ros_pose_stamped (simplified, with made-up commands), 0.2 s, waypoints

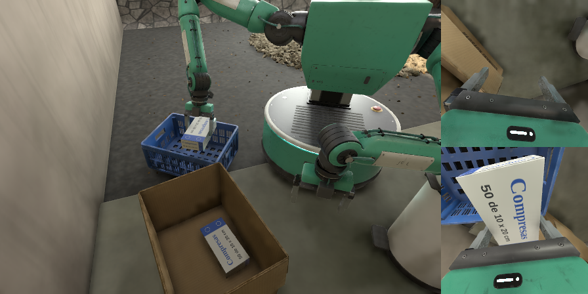R 298 -521 265, 28 1 -96, -6 100 -1, 95. L 582 -39 321, 0 0 -100, 0 100 0, 110. Camera 1028 -138 857, -71 -28 -64, -34 94 -4
right_pose: {position: {x: 0.2976, y: -0.5210, z: 0.2647}, orientation: {x: -0.032, y: 0.989, z: 0.000, w: 0.144}}
right_gripper: {position: 0.0949}
left_pose: {position: {x: 0.5824, y: -0.0392, z: 0.3214}, orientation: {x: 0.000, y: -1.000, z: -0.001, w: 0.001}}
left_gripper: {position: 0.1100}

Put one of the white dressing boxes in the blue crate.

right_pose: {position: {x: 0.2509, y: -0.5375, z: 0.2293}, orientation: {x: 0.017, y: 0.990, z: -0.006, w: 0.140}}
right_gripper: {position: 0.0929}
left_pose: {position: {x: 0.5830, y: -0.0391, z: 0.3212}, orientation: {x: 0.000, y: -1.000, z: -0.001, w: 0.001}}
